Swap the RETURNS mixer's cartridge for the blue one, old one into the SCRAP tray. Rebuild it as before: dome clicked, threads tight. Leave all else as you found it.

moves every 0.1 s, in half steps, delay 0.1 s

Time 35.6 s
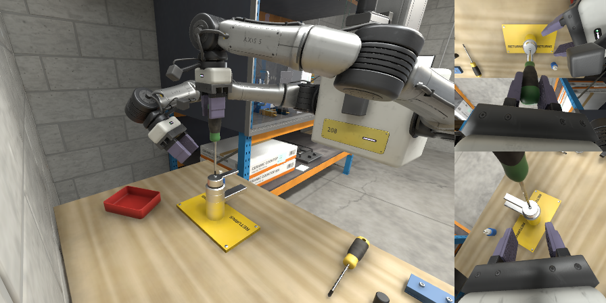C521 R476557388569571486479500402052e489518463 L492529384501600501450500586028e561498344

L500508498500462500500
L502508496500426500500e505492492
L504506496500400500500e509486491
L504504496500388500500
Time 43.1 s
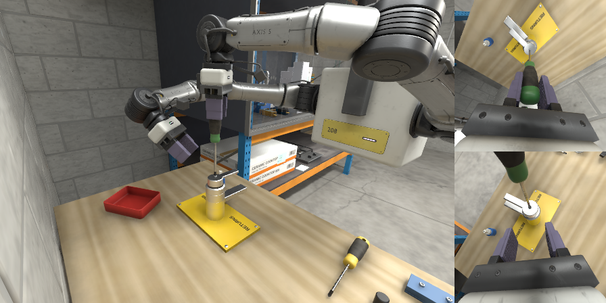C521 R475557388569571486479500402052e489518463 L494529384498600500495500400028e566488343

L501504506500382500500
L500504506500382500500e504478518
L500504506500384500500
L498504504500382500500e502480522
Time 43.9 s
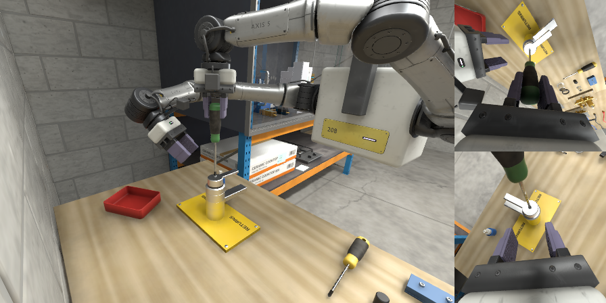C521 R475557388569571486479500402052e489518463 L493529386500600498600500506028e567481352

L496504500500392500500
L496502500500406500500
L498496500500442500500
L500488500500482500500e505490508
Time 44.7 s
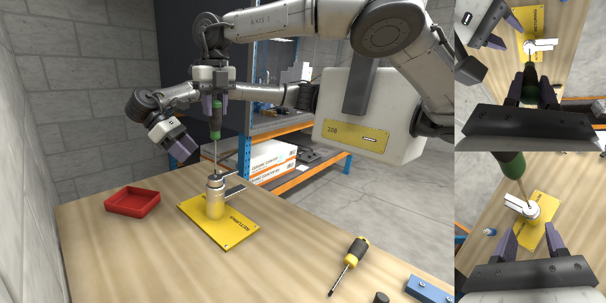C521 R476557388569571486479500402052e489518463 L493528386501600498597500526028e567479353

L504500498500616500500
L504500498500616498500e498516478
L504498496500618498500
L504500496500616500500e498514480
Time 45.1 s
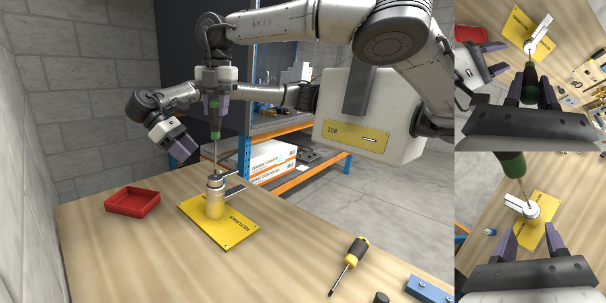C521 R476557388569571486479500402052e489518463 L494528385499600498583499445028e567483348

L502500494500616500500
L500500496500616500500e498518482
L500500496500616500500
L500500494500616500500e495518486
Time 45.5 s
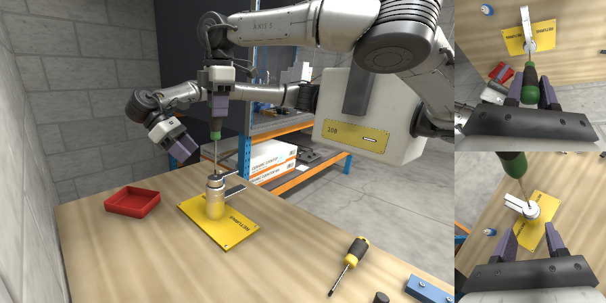C521 R476557388569571486479500402052e489518463 L494528385498600499515500401028e566486344

L499500494500618500500
L496500496500618500500
L496500496500618500500e492518495
L496500498498616500500
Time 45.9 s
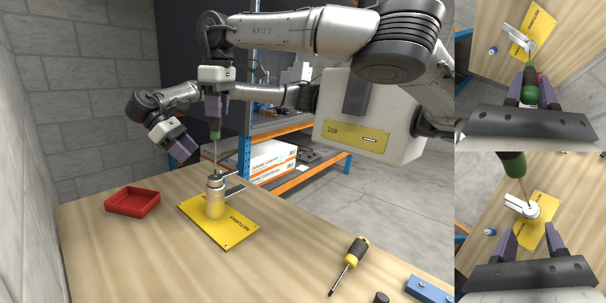C521 R476557388569571486479500402052e489518463 L494528383498600502435500424028e565491342

L496498498498616500500
L494500500500616500500e490518503
L494500501500618500500
L494500501500618500500e491512507
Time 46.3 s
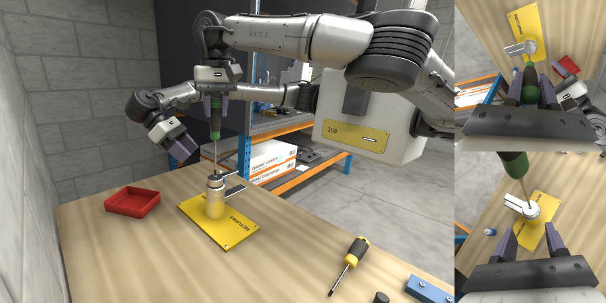C521 R476557388569571486479500402052e489518463 L493528383499600502400500497028e563495342

L494500501500616500500
L496498502500616500500
L498500504500608500500e493510509
L498500504500594500500
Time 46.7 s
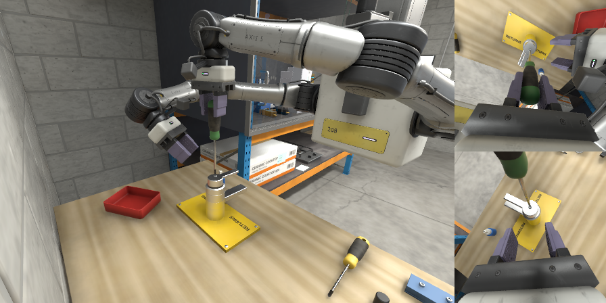C521 R476557388569571486479500402052e489518463 L492528384501600502430500571028e562498344

L500500504500558500500
L500500502500522500500
L500500500500504500500
hold
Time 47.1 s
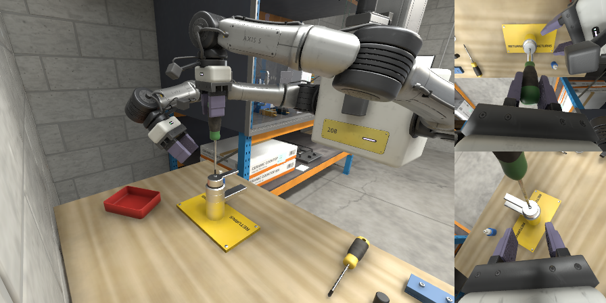C521 R476557388569571486479500402052e489518463 L492528384502600501451500587028e561498345

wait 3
L498502498
L498504498
L500510500
L500512500500494500500
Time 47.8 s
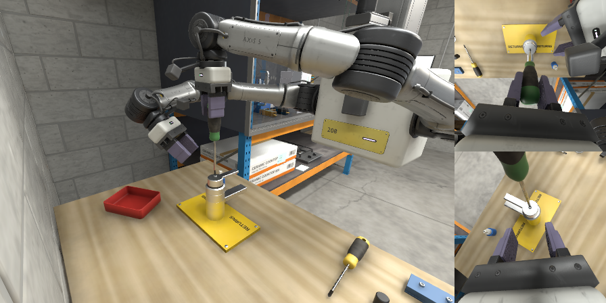C521 R476557388569571486479500402052e489518463 L492529384502600501451500587028e561499345

L500508498500462500500
L502506498500426500500e505492492
L504504496500400502500
L504504496500388502500
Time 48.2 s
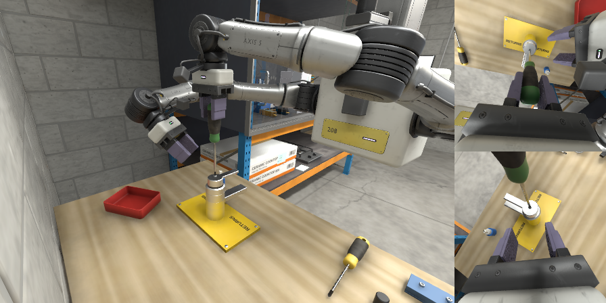C521 R475557388569571485479500402052e489518463 L492529383501600502418499557028e562498343

L504504498500382500500e509486493
L504504498500380500500
L504504500500382500500e508482497
L506504500498382500500
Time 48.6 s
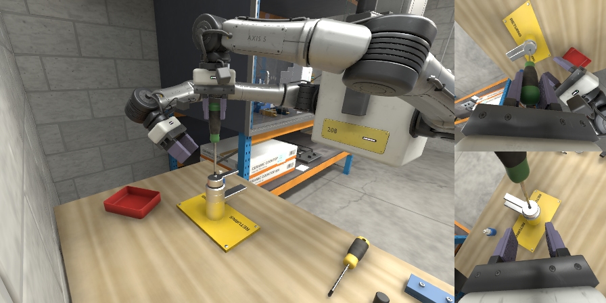C521 R476557388569571486479500402052e489518463 L493529383499600503403500476028e564495341

L506504502498382500500e508480501
L504504502500382500500
L504504504500382500500e507478507
L504504504498382500500
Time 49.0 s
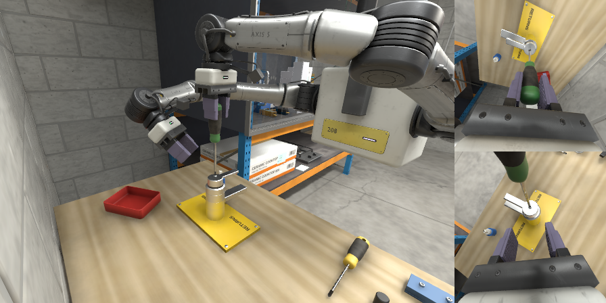C521 R475557388569571486479500402052e489518463 L494529383498600501454500411028e565491342

L503504506498382500500
L502504504498384500500e505478514
L502504504500384500500
L500504504500382500500
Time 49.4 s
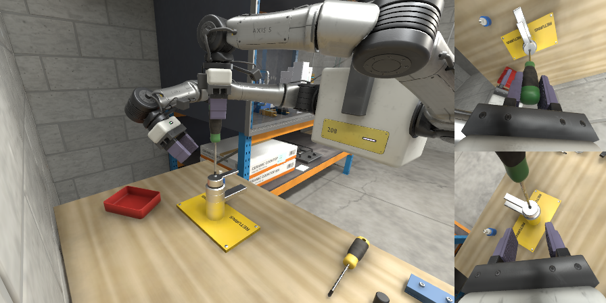C521 R475557388569571486479500402052e489518463 L494529384498600499536500407028e566486344

L498504506498382500500e502480522
L498504506498382500500
L498504504500382500500e502478526
L496504502500382500500
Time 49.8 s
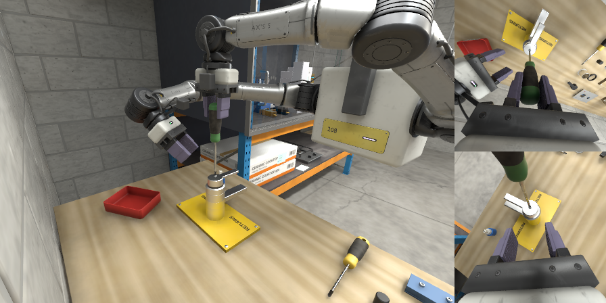C521 R475557388569571486479500402052e489518463 L494529385500600498594500466028e567482349

L496504502500384500500
L496504502498384500500e500486524
L496504502498390500500
L496502500500406500500
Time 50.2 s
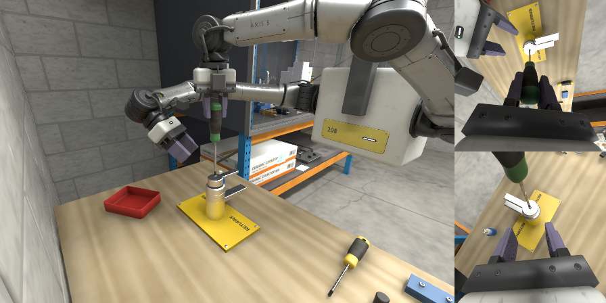C521 R475557388569571486479500402052e489518463 L493529385501600499589500545028e567480354

L498494500500442500500
L500488500500484500500
L502488502500536500500e504494502
L504494500500578500500e501502492
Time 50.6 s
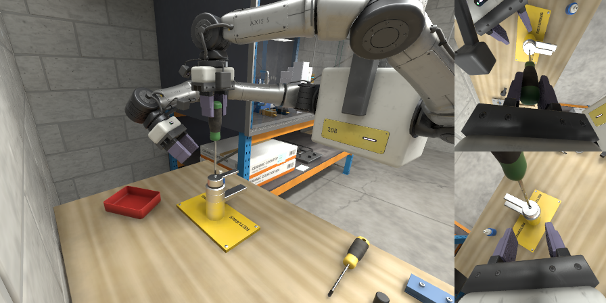C521 R476557388569571486479500402052e489518463 L492528386501600499581499558028e567479355

L506498500500606500500
L506500499500616500500e498514478
L504500498500620500500
L504500498500620500500
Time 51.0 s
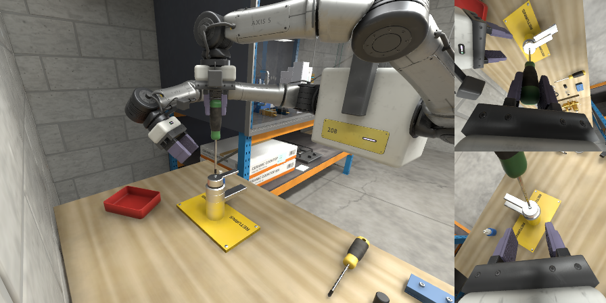C521 R476557388569571486479500402052e489518463 L494528385500600498598500482028e567481350

L504500498500622500500e498516478
L504500496500622500500
L502498494500620500500e498516480
L500500494498620500500
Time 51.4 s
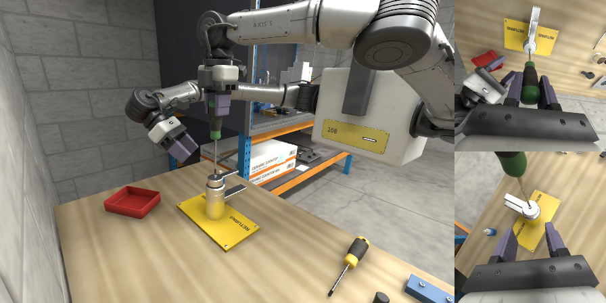C521 R476557388569571486479500402052e489518463 L494527385498600499549500413028e567485345

L500500494498622500500e495518486
L498502496500622498500
L498500496500622498500e495520492
L496500496500620500500
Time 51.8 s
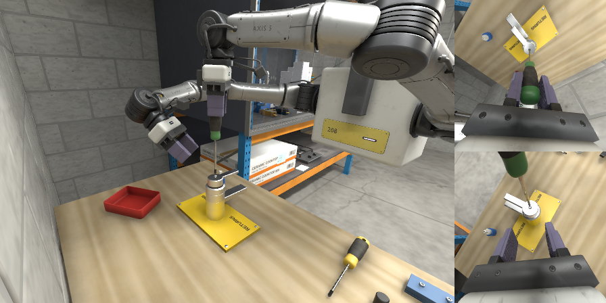C521 R476557388569571486479500402052e489518463 L494528384498600500464500407028e565490343

L496498498500612500500
L496500498500598500500e494514498
L498500500500560500500
L498500500500524500500
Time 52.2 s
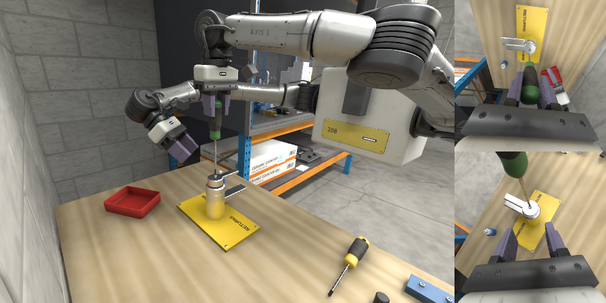C521 R476557388569571486479500402052e489518463 L494527383499600502414500449028e564493342

L500500500500504500500
hold
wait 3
L498502500
L498506502
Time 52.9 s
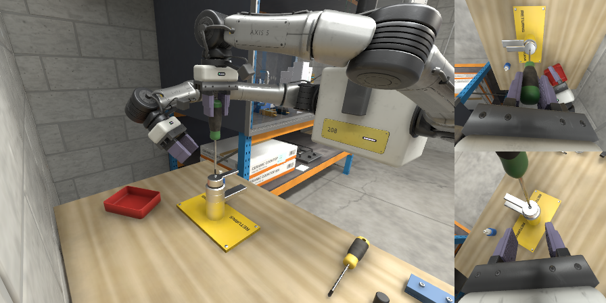C521 R476557388569571486479500402052e489518463 L493528383499600502413500450028e564493342

L498512502
L500512502500494500500
L502508500500460500500
L502506502500422502500e504488500
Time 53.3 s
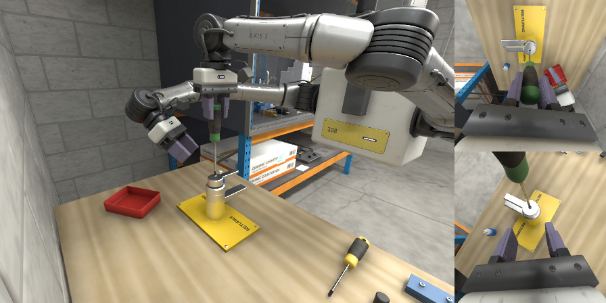C521 R475557388569571486479500402052e489518463 L493529383499600501419500441028e564493342

L504504502500396500500
L504504504500384500500e507480507
L501504506500378500500
L501504506500378500500e505478512
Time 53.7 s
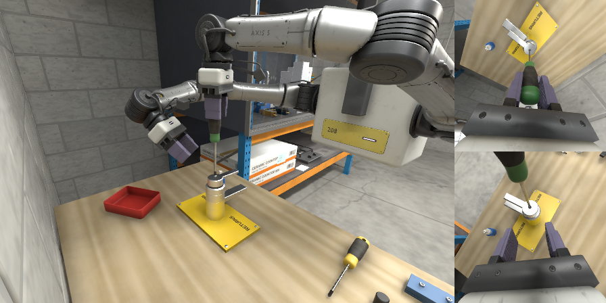C521 R475557388569571486479500402052e489518463 L494529384498600500486500401028e565490343

L501504506500378502500
L500504506500380502500
L498504506500378500500e502480522
L498504504500378500500
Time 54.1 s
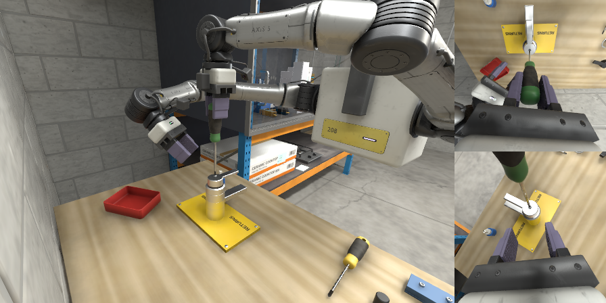C521 R476557388569571486479500402052e489518463 L494529385499600498558499418028e566486345

L498504504500378500500
L496504504500380502500e502484520
L496504502500378500500
L496504502500378500500e504482522
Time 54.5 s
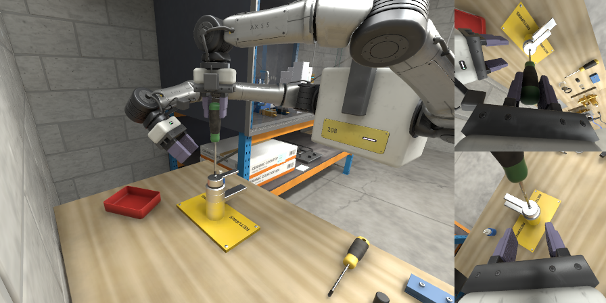C521 R476557388569571486479500402052e489518463 L493529386501600498600499503028e566482351

L496504500500386500500
L496504500500402502500
L498504500500440502500
hold
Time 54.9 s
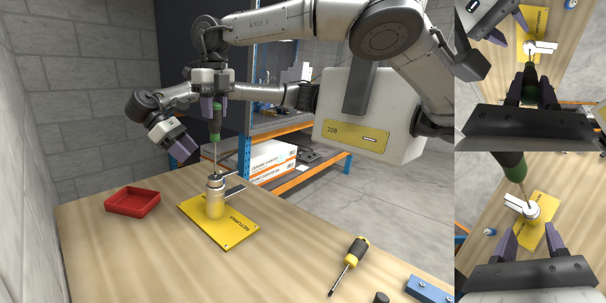C521 R476557388569571486479500402052e489518463 L492529385502600499576500565028e567480354

L500504500500496500500
hold
hold
R508498499493490515510 L500482500e505490508
R516496497485476531500 L504460498500502500500
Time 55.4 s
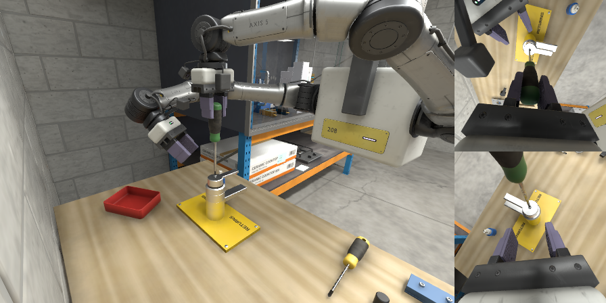C521 R476557388569571486480500402052e489517463 L492529385502600499575500566028e567479355

R529498494480462545500 L525450490500510500500
R537504491480454550500 L552460478500518500500
R547510486482450553500 L581474465500520500500
R549518486486446553500 L600484458502520500500e577448418
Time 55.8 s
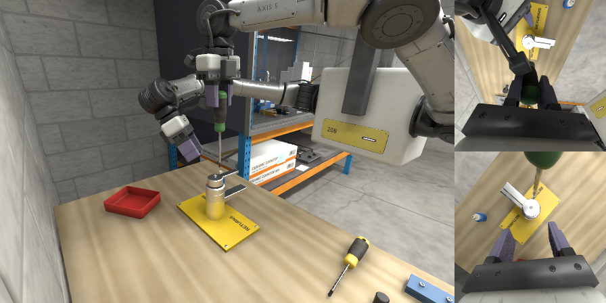C521 R482557387546589491511484402062e489511468 L499520383501600498580500560028e575471347

R547526488492444553500e506466497 L608490455502518498500e585454419
R543534490496444552500e507470487 L610492453500514498500e587462421
R533544493500450544500 L610496453500512498500e589472425
R520552496503460534500 L610498455500510498500e590478429
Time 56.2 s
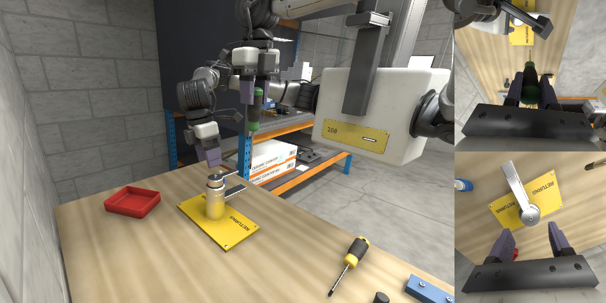C521 R491563384512599497554491416062e490506466 L522518373501600499587500550028e594462330

R510550497502478518500 L606500457500508498500e588486437
R502542500501492506500 L598500460500506498500e585490443
R500540500 L579500466
R500536500 L558500475500502498500
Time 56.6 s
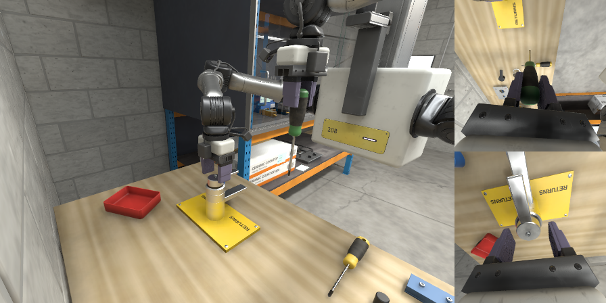C521 R493573384500600500566500425062e490508463 L543519365501600499589499545028e611460319

R500524500 L531500487
L510500495
hold
hold
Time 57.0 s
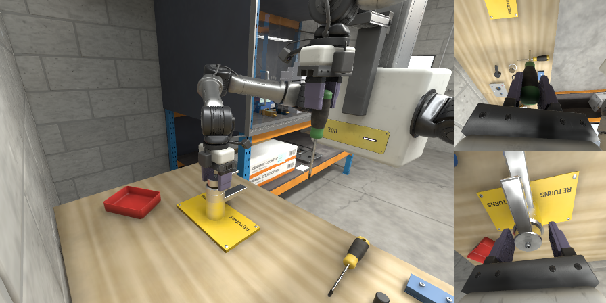C521 R493577384500600500566500425062e490510463 L549519362502600499590499544028e614460316

R500500500500500500460
R500500500500500500460
R500500500500500500460
hold
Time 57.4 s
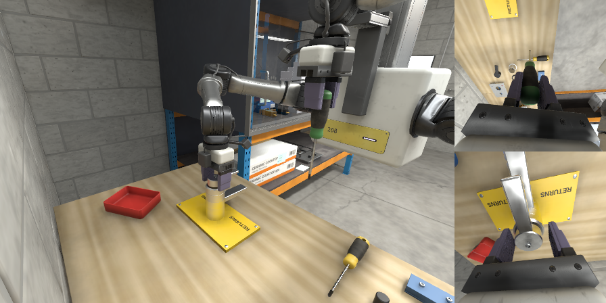C521 R493577384500600500566500425061e490510463 L549519362502600499590499544028e614460316

hold
R500500500500500500460
R502500496500500500460
R502500496500500500490
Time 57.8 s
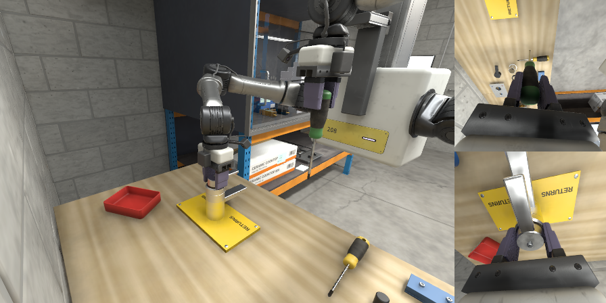C521 R493577384500600500566500424043e490510463 L549519362502600499590499544028e614460316

R502500496500500500490
R502500496498500500490
hold
hold
hold
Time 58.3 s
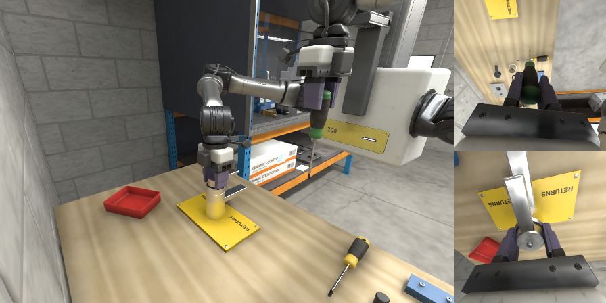C521 R493577384500600500565500424043e490510463 L549519362502600499590499544028e614460316

hold
R502488496
R502478496
R502470496
R500472500
R484476519
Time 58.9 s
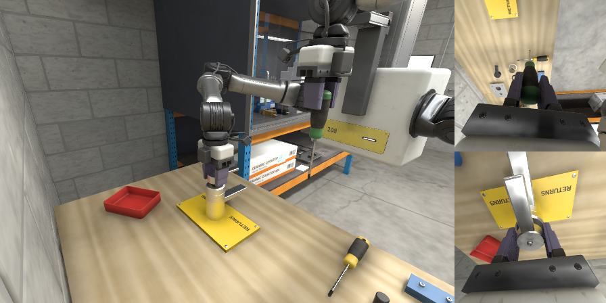C521 R493573384500600499566500424043e490508464 L549519362502600499590499544028e614460316

R464486547
R444500574
R433514587e497512578
R428530590e500518576
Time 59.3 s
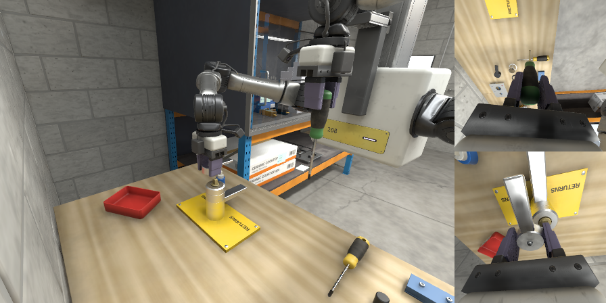C521 R485572395500600499566500425043e489509477 L549519362502600499590499544028e614461316

R431542587e502522570
R437562581502500500500
R444578572
R457592555
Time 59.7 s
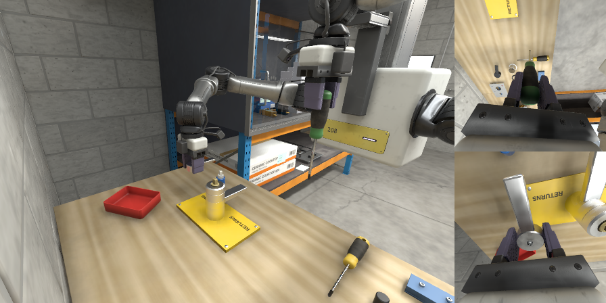C521 R471582413500600500566500425043e490515490 L549519362502600499590499544028e614461316

R469596538
R482590523
R493572509
R498548502
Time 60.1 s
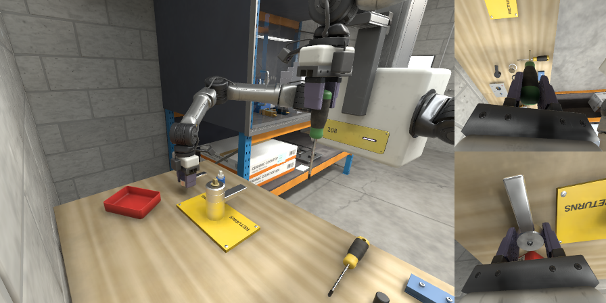C521 R465601420500600500566500424043e489525491 L549519362502600499590499544028e614461316

R500528500
R500512500
R500504500
hold
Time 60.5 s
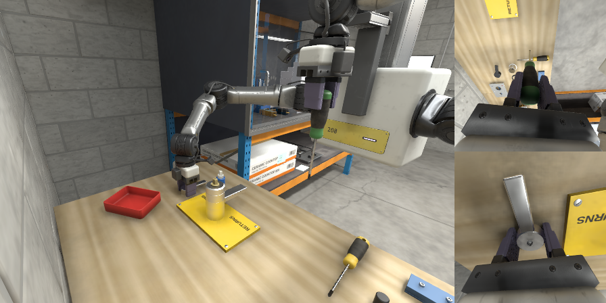C521 R465607420500600500566500425043e489527490 L549519362502600499590499544028e614461316

hold
R498500500500500500519
hold
hold
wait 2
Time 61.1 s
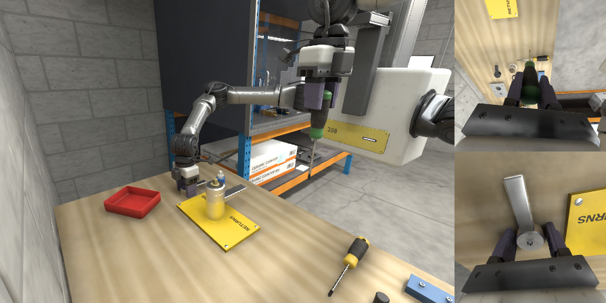C521 R465607420500600500566500425062e489527490 L549519362502600499590499544028e614461316

hold
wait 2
R500484500500500500510
R500468500e501480506
R500460500e501476506
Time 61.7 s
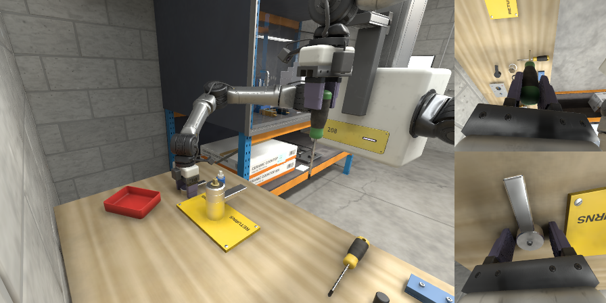C521 R465605420500600500566500425062e489525491 L549519362502600499590499544028e614460316

R500460500500502500500e502476504
R502450496500508500500
R507436491500516500500
R518420477500530500500
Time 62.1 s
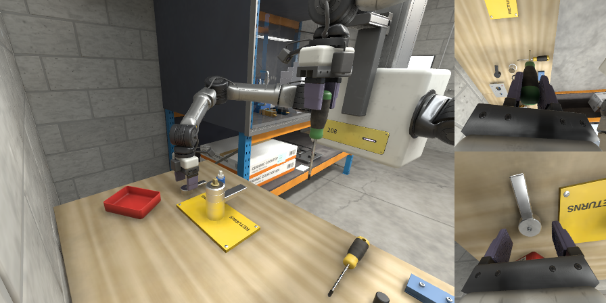C521 R465597420500600500564500423072e490521492 L549519362502600499590499544028e614461316

R531412460500544500500
R545418440500556498500
R556432428500562498500
R563450419500566500500e498462432
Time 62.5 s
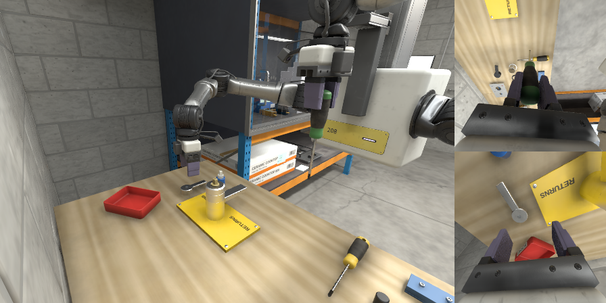C521 R473578410500600500533500406072e490511486 L549519362502600499590499544028e615461316

R567464415500570500500e500462424
R570478411500574500500
R567490417500576500500
R552500434500568500500
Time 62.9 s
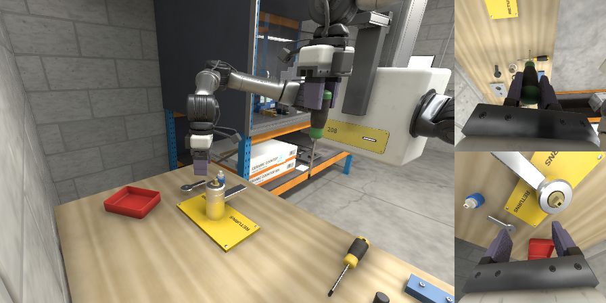C521 R487571392500600500483500402072e490505469 L549519362502600499590499544028e614461316

R534510455498554500500
R518526477498532498500
R507542493500512498500
R500552500
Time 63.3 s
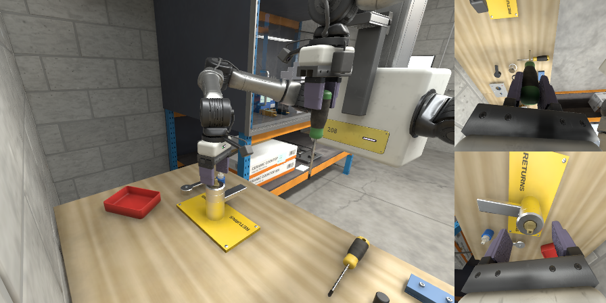C521 R493575384500600500452500412072e490507462 L549519362502600499590499544028e614461316

R500548502
R500528502
R498510500
hold
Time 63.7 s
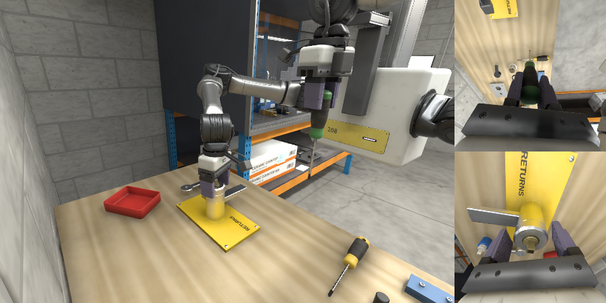C521 R493583384500600500452500412072e490510461 L549519362502600499590499544028e614461316

R500500500
R502500500500500500460
R500500500500500502460
R500500500500500502460
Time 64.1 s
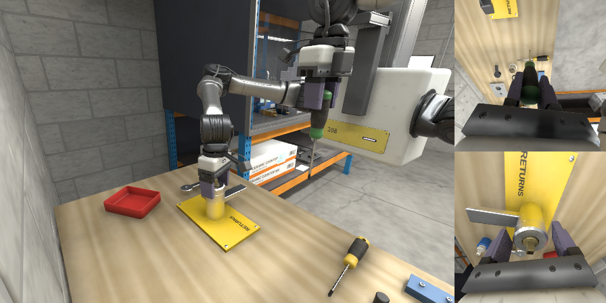C521 R493583384500600500452500412072e490510461 L549519362502600499590499544028e614461316

hold
R500500500500500498460
R500500500500500498460
R500500500500500500490
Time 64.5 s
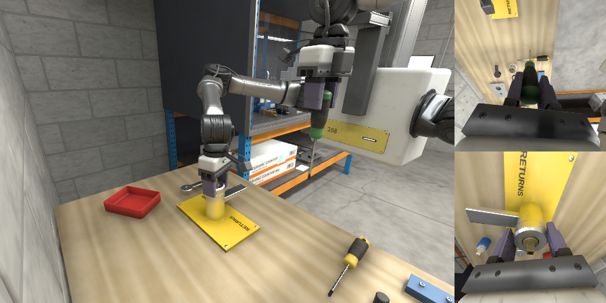C521 R493583384500600500452500412055e490510461 L549519362502600499590499544028e614461316

R500500500500500500490
R500500500500500500490
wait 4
R500484500
R500470500e504478502
R498458500
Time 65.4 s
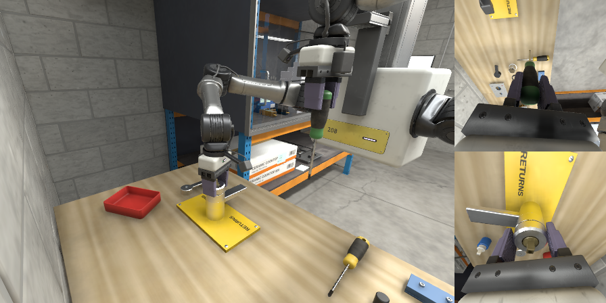C521 R493580384500600500452500412055e490508462 L549519362502600499590499544028e614460316

R498464500
R500466500
R500466506
R488474529
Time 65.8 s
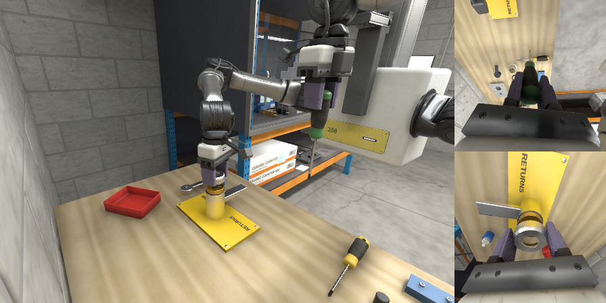C521 R493572384500600500452500412055e491504463 L549519362502600499590499544028e614460316

R475484560
R462498589
R455506609
R450516616e507510609
